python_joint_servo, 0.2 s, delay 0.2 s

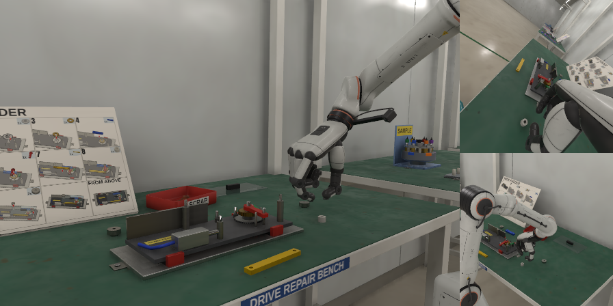R joints -15 8 116 25 72 -129, 453 246 46, 0 2 -100, -16 99 2, 13, tips 24 43 155, 25 91 157, 9 62 105, -14 57 94, -30 55 85. Torso joints 367. Camera -281 726 259, 94 -33 -12, -33 -94 0
arm.servo_j([-0.253, 0.140, 2.023, 0.431, 1.251, -2.248])
arm.gripper.move(0.013)
arm.move_thumb(0.024, 0.043, 0.155)
arm.move_index(0.025, 0.091, 0.157)
arm.move_middle(0.009, 0.062, 0.105)
arm.move_ring(-0.014, 0.057, 0.094)
arm.move_little(-0.030, 0.055, 0.085)
torso.move(0.367)

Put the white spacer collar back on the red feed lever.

arm.servo_j([-0.253, 0.168, 2.044, 0.457, 1.202, -2.268])
arm.move_index(0.025, 0.091, 0.156)
arm.move_middle(0.008, 0.062, 0.105)
